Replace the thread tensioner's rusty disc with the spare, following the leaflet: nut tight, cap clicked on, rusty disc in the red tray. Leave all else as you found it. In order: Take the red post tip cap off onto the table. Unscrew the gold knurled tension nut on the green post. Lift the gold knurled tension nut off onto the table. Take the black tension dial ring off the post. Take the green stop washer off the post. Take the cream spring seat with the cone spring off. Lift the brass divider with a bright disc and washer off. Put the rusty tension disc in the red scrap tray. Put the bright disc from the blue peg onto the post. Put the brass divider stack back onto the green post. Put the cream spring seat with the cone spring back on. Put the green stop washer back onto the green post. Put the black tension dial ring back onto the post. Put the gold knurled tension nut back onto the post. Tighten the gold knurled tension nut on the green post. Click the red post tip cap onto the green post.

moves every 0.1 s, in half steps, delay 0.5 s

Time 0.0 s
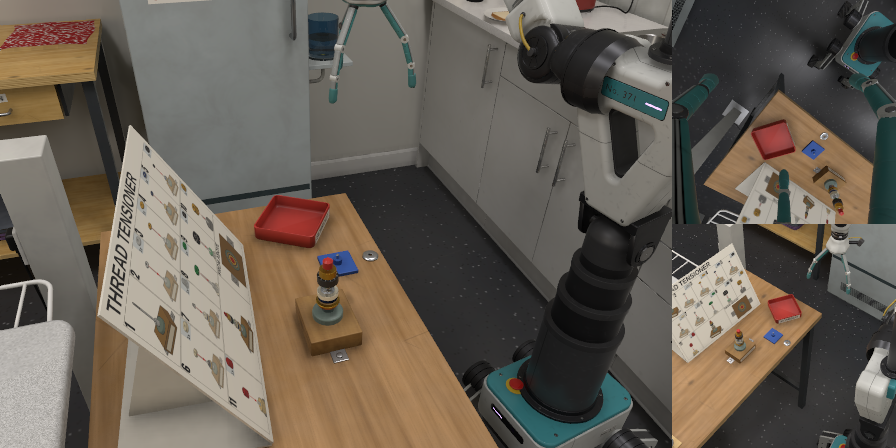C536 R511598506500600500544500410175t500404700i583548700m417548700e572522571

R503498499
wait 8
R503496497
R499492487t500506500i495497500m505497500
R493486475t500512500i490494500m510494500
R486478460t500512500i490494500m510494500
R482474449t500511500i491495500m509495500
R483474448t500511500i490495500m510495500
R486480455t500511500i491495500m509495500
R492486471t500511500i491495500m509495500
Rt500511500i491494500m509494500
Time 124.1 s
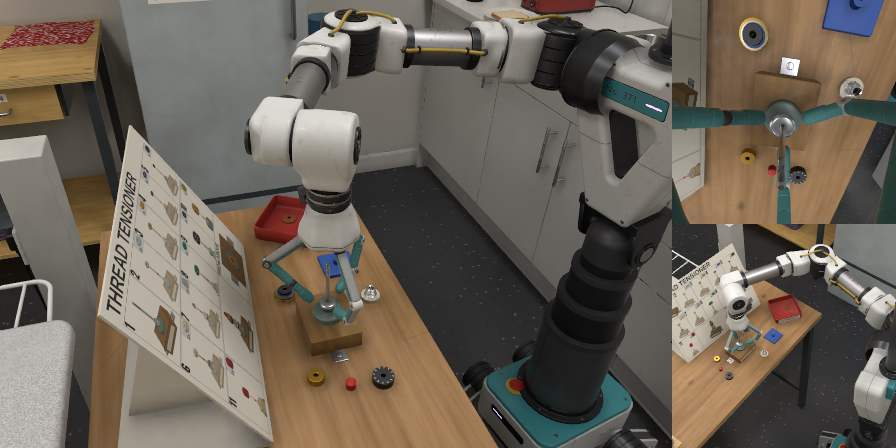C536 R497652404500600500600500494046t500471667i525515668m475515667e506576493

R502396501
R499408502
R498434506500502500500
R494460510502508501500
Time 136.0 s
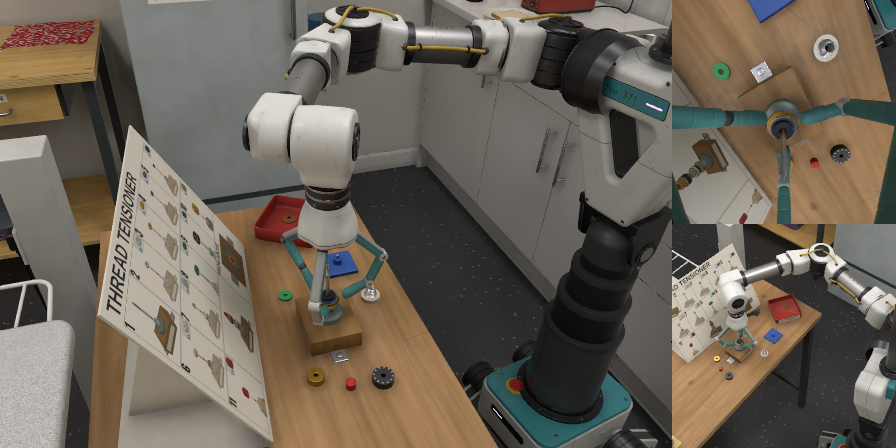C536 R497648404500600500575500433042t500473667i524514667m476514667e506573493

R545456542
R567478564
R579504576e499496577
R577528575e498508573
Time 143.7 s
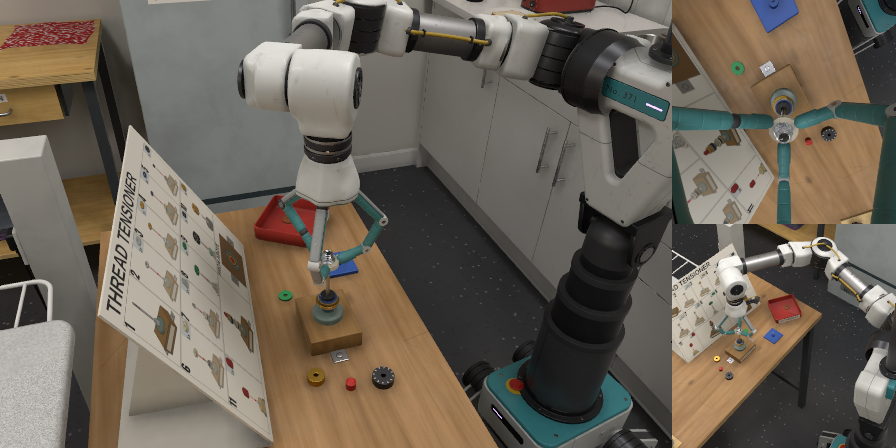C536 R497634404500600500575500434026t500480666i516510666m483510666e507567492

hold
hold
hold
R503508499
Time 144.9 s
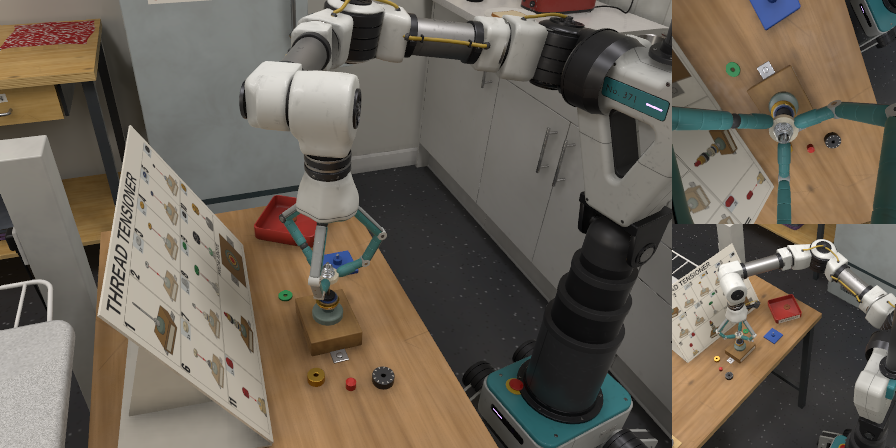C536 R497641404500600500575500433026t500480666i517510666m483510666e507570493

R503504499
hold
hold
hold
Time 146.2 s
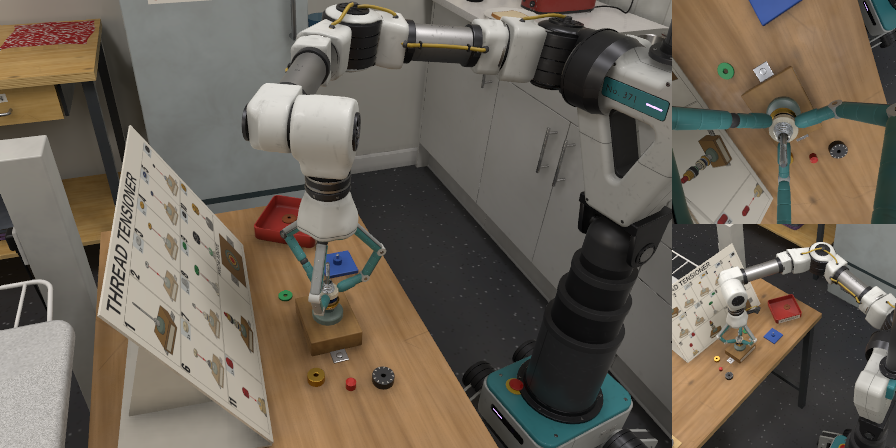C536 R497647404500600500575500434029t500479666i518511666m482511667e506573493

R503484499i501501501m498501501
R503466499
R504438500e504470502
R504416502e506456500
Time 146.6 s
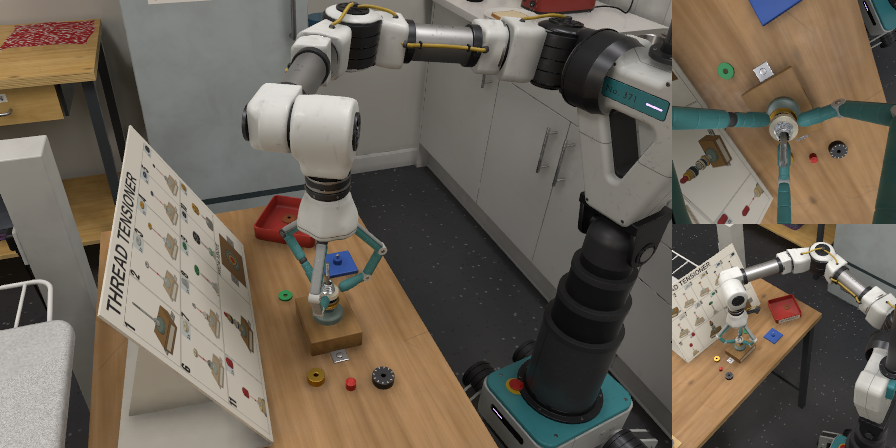C536 R497647404500600500575500434035t500476666i521512666m479512667e506573493

R501408503
R496416505
R484442517
R467468532
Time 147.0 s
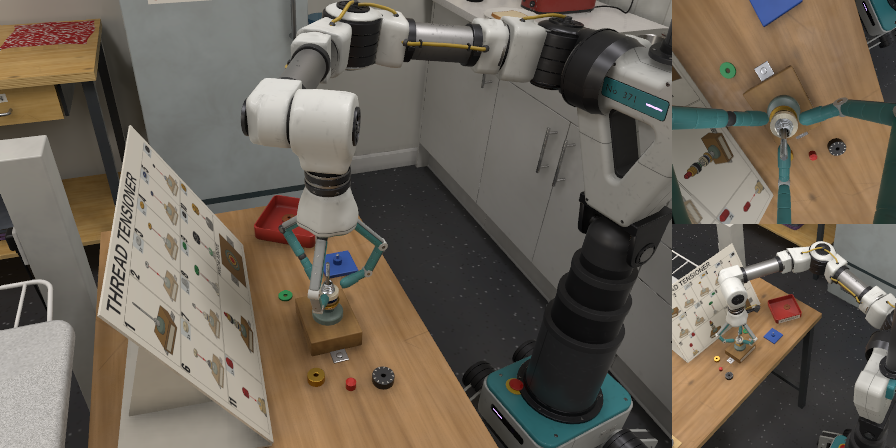C536 R497643404500600500575500433038t500475667i522513667m477513668e507571493

R446496553
R432516567
R427540574
R433562568
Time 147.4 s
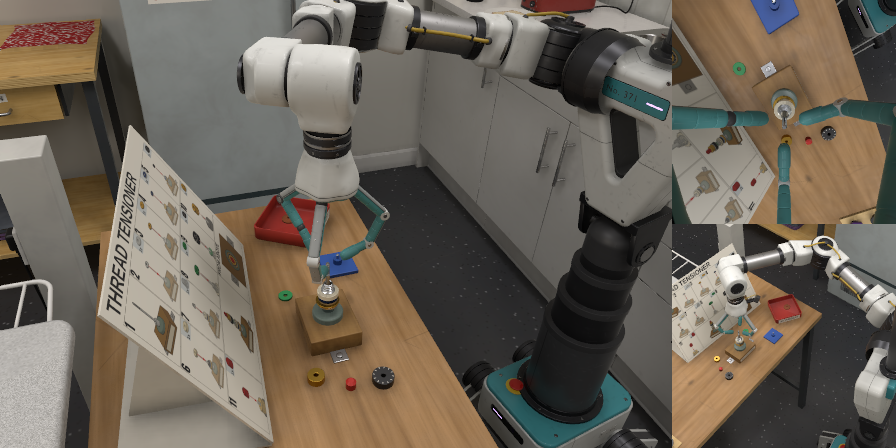C536 R496630405500600500575500434038t500475667i522513667m477513668e508564493

R452580549
R470592531
R486594514
R498588506
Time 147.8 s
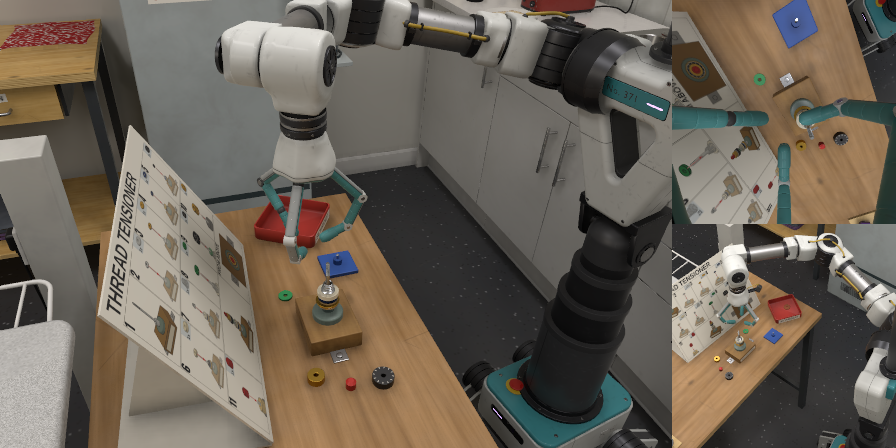C536 R486631415500600500575500433038t500475667i522513667m477513668e507566501

R502584501
R504580500
R503568499
R503552499
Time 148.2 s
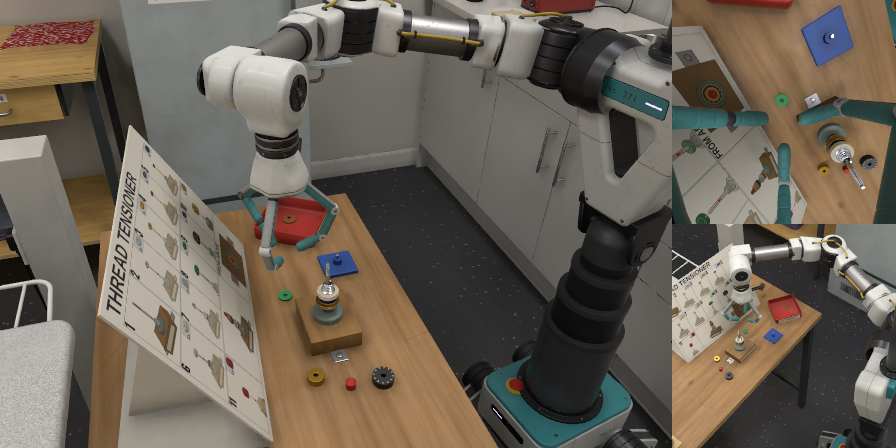C536 R479647421500600500575500434038t500475667i522513667m477513668e506573506

R503532499
hold
hold
hold
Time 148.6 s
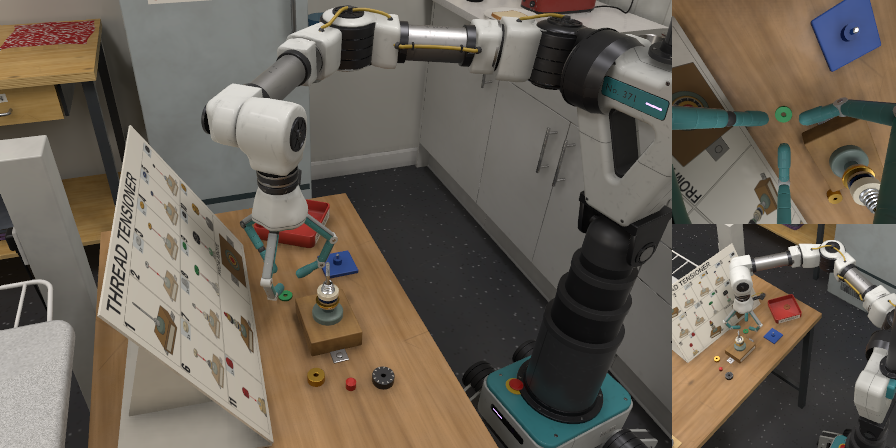C536 R479660422500600500575500434038t500475667i522513667m477513668e505580506

hold
R502502501
R504508502
R504512502
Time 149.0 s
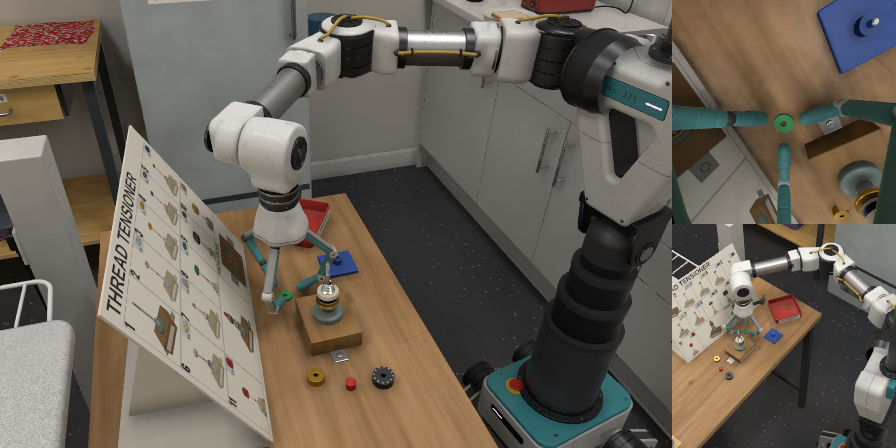C536 R479663422500600500575500434038t500475667i522513667m477513668e505582506

R504512502
hold
hold
hold
Rt500499500
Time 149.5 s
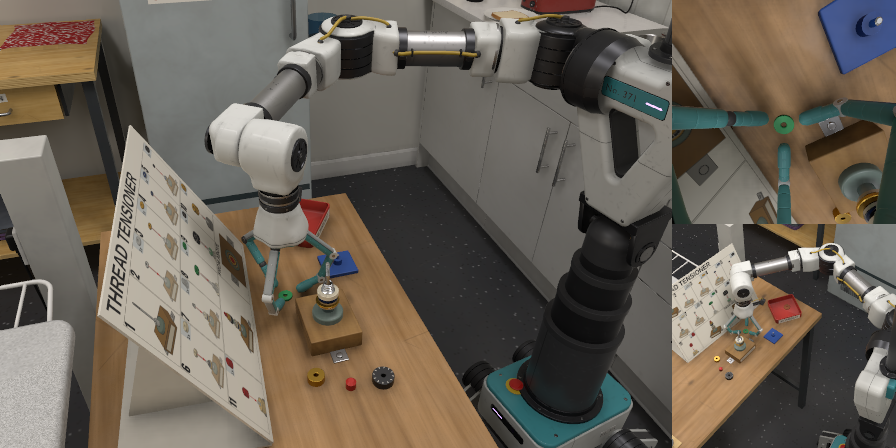C536 R479665422500600500575500434038t500475667i522513667m477513668e505582507

Rt500502500i498499500m503498500
Rt500508501i493496500m507496500
Rt500511501i490494500m511494500
Rt500511500i491495500m510494500
Rt500502498i497498498m504498498
Rt500502498i495498497m504497497
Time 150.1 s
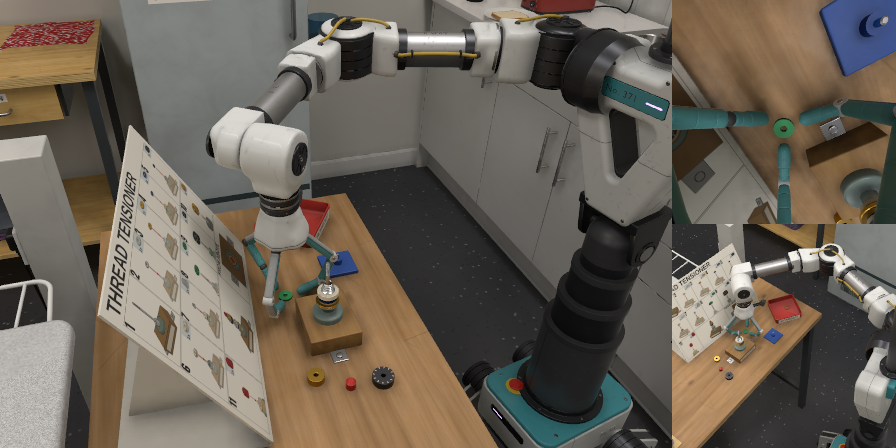C536 R479666422500600500575500434038t500475667i522513667m477513668e505583507

hold
Rt500502499i496498498
Ri496498498
Rt500502499i495497498m505498497
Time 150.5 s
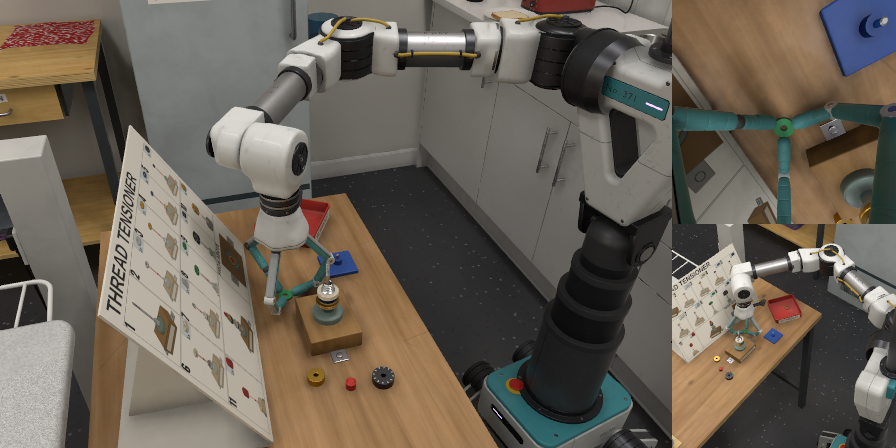C536 R479665422500600500575500434018t500485667i514508668m487508668e505583507

Rt500503499i495497497m506497497
Ri494496497m507497497
Rt500504498i493496496m508497496
hold
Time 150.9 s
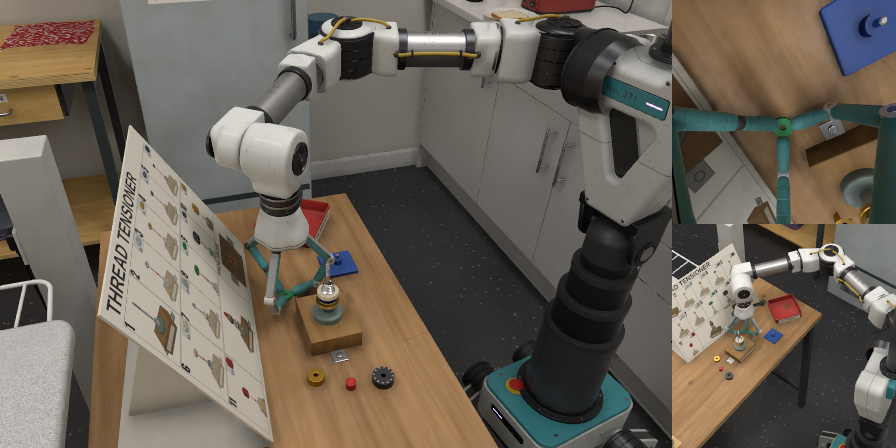C536 R479666422500600500575500434017t500486665i513508666m487507667e505583507

Rt500506497i491495495m509496495
R503498499
R503492499t500507496i490494494m511495494
R503480499
R503462499
R503438499
R503412499e501458498
R503388497e503446499
R507372494
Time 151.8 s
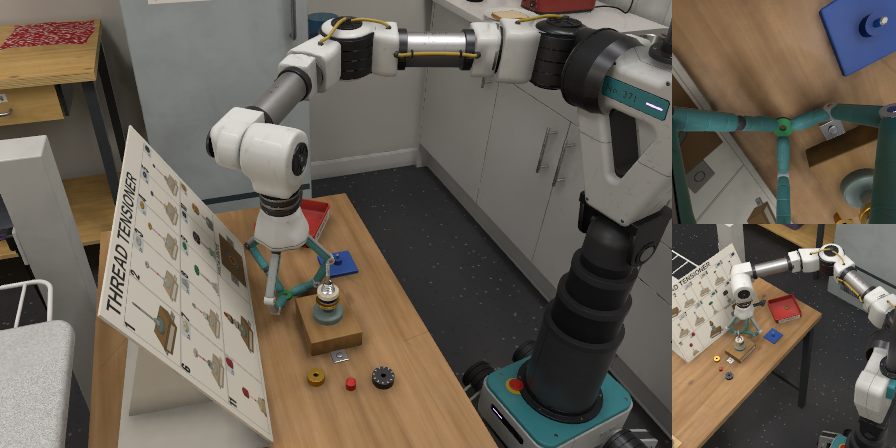C536 R479665422500600500575500434017t500486665i513508666m486507667e505583507

R519372484
R535382467
R556406447
R574430429
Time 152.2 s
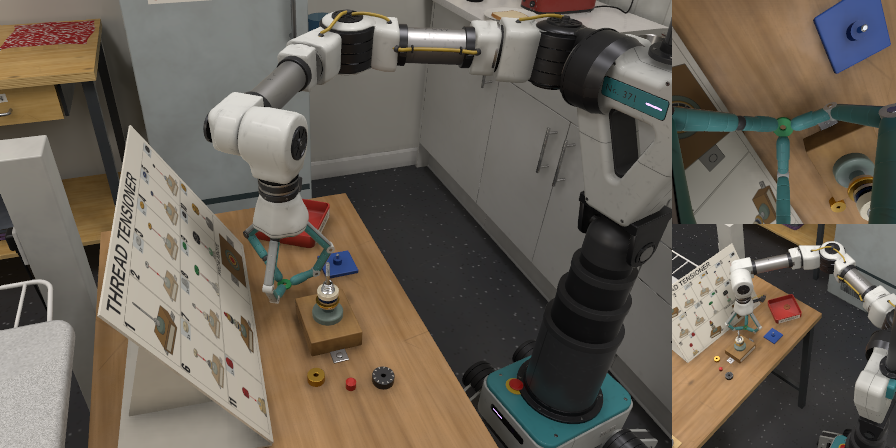C536 R479653422500600500575500433017t500486665i513508666m486507667e506576507

R579454424
R574472429
R557492445
R538510466
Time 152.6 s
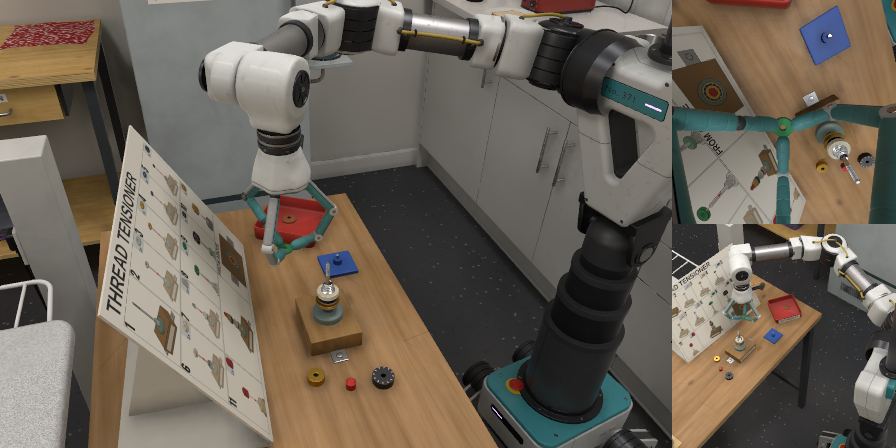C536 R483634418500600500575500433016t500486665i513508666m486507667e507567504

R520518482
hold
R505506498
hold
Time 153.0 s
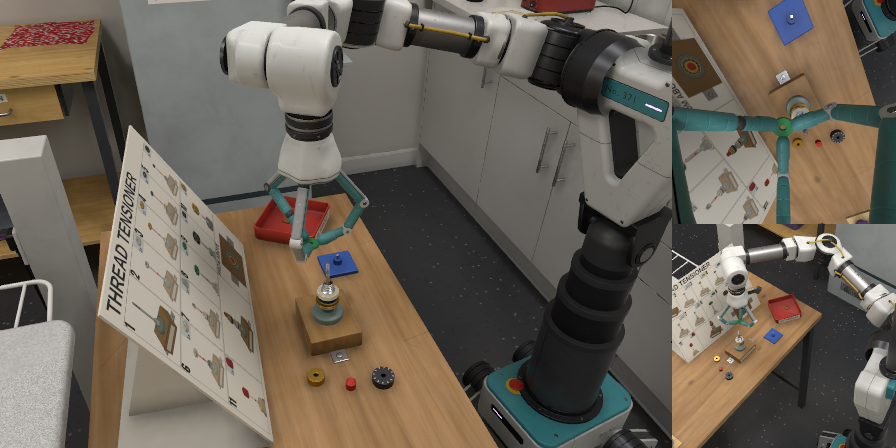C536 R494628407500600500575500434016t500486665i513508666m486507667e508564494

hold
Rt500507497i491492495m512496494
R503500499
R503502499
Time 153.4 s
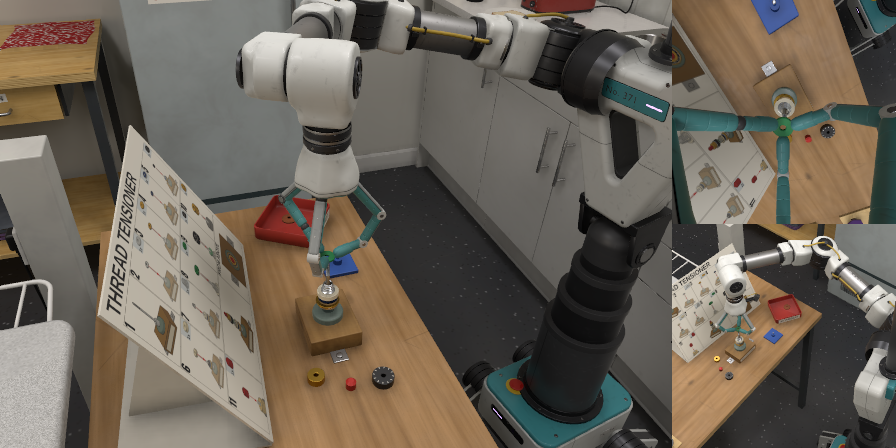C536 R497631404500600500575500434016t500486665i513508666m486507667e508565492

R505504498
R505506498
R504506500
R503508499
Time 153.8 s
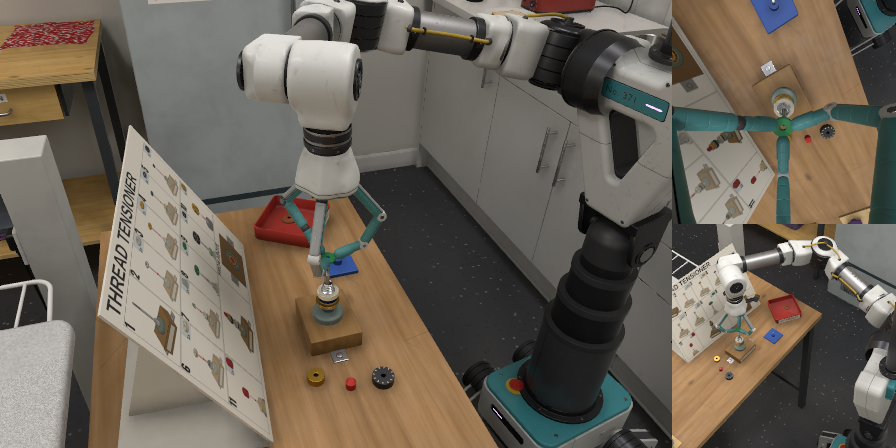C536 R497631404500600500575500434017t500486666i513508667m487507667e508565492

R503508499
R503506499
hold
hold
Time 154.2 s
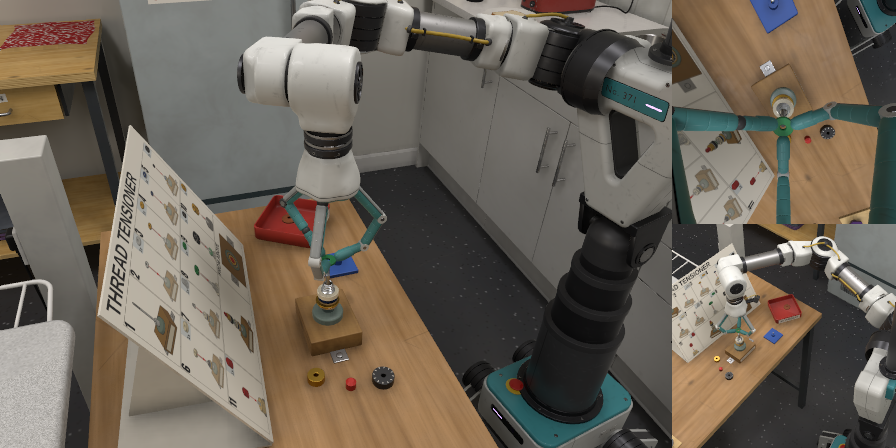C536 R497632404500600500575500434017t500486666i513507667m487507667e507566492

hold
R503510499
R503522499
R503532499
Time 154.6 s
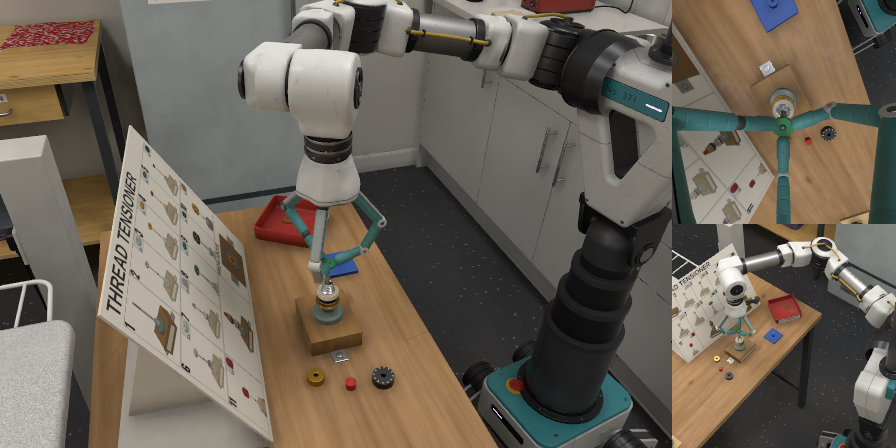C536 R497634404500600500575500434017t500486666i513507667m487507667e507567492

R503536499
R504532500
R504526500
hold
hold
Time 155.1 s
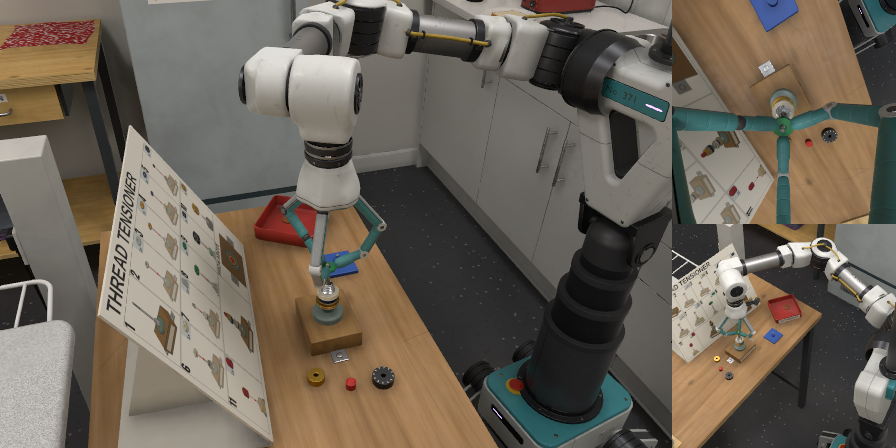C536 R497636404500600500575500433017t500486666i513507667m487507667e507568492

hold
hold
Rt500505498i493494496m509497496
Rt500502499i497498499m503499499
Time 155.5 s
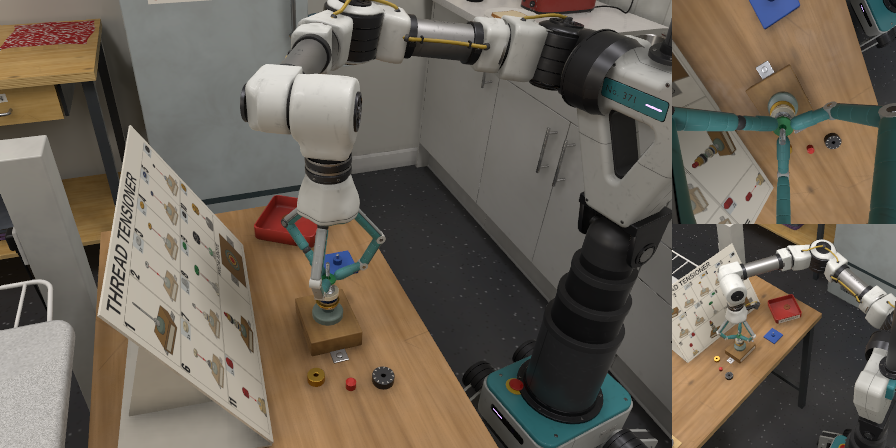C536 R497641404500600500575500433017t500486666i513507667m487507667e507570492

Rt500499500i501500500m499500500
Ri501501500m499501500
Rt500498500i502501500m498501500
Rt500494500i505503500m495503500
Rt500489501i509506500m491506500
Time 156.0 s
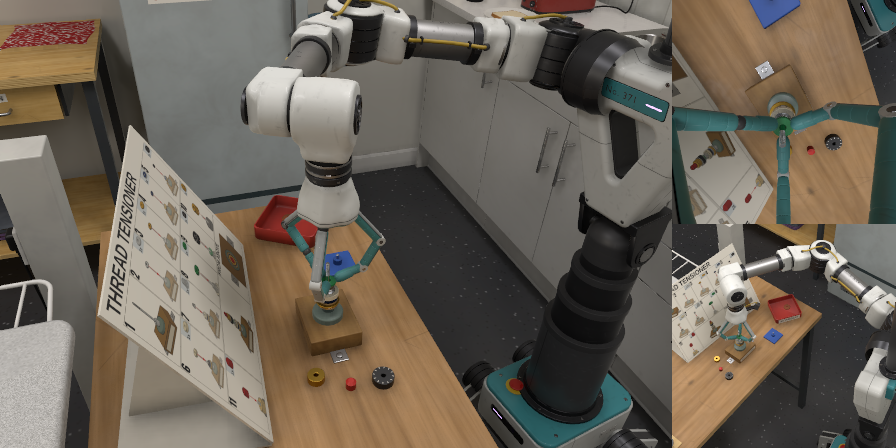C536 R497642404500600500575500433017t500486666i513507667m487507667e507571493

hold
hold
Rt500498501i502501501
R502496501
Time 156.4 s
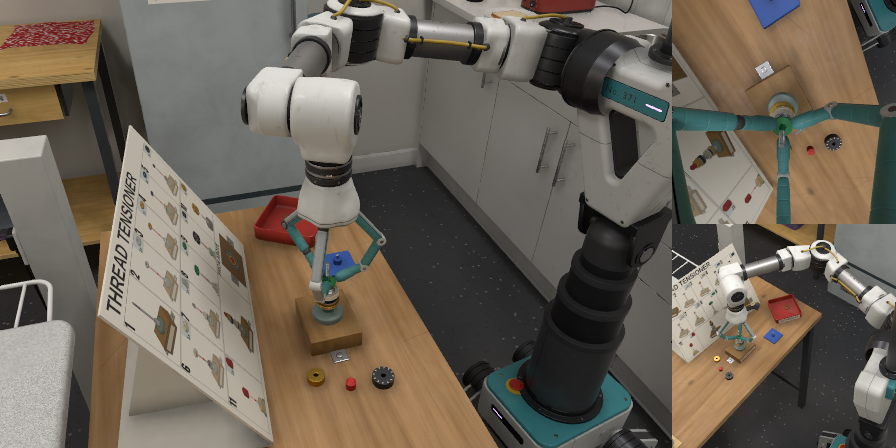C536 R497642404500600500575500434020t500484666i515508667m485508667e507571493

R502482501
R503462499
R503438497
R507424494
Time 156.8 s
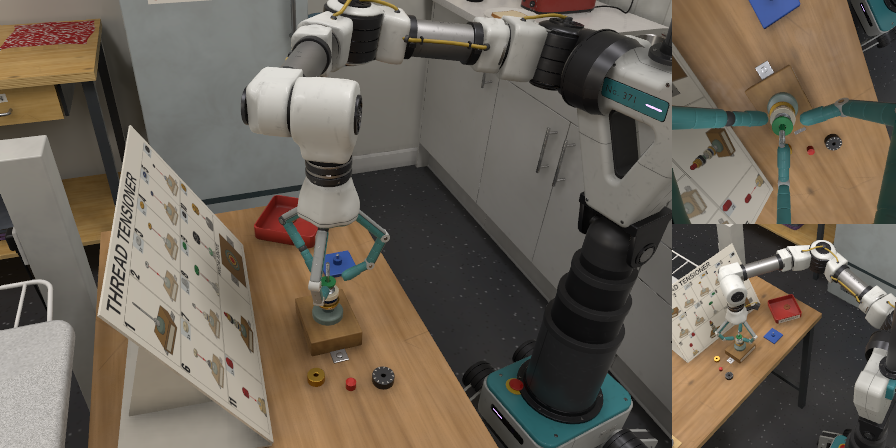C536 R497642404500600500575500434041t500473667i523514667m477513667e507571493

R515432485
R528452468
R545478443e511486446
R563502420e516492424
R575520405
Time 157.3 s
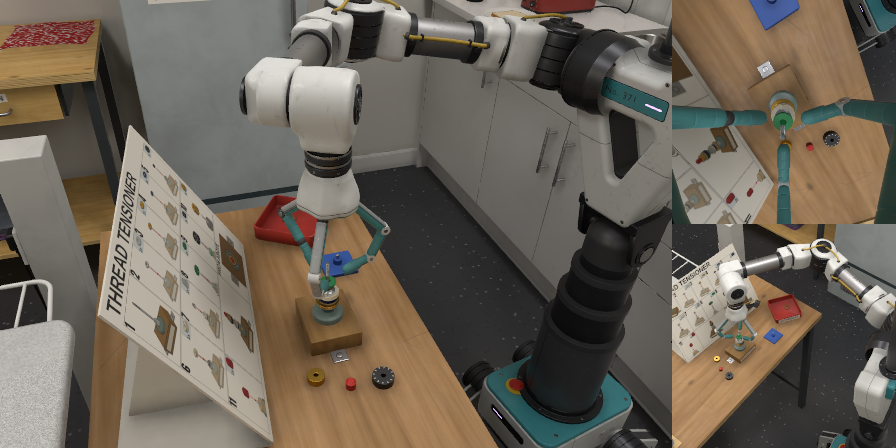C536 R497635404500600500575500434041t500473668i524514668m477513667e507567492

R579536401
R573562411
R559584429
R539598453
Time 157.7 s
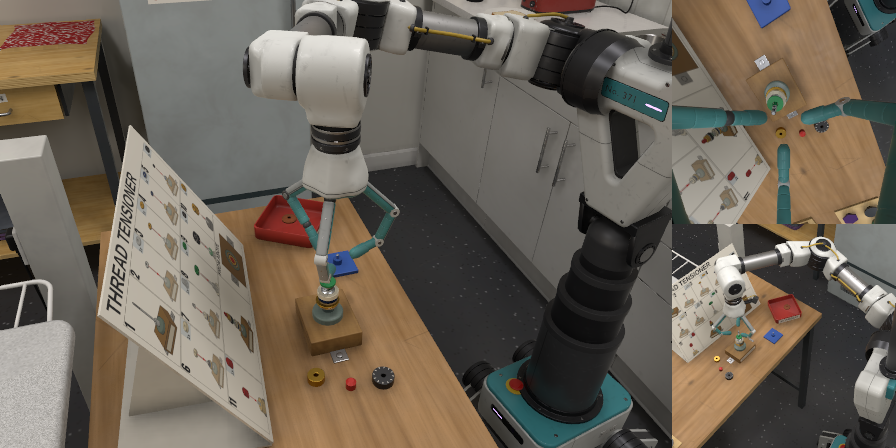C536 R502628398500600500575500434041t500473668i524514668m477513667e509564485

R521600476
R510596491
R505590498
R504574500
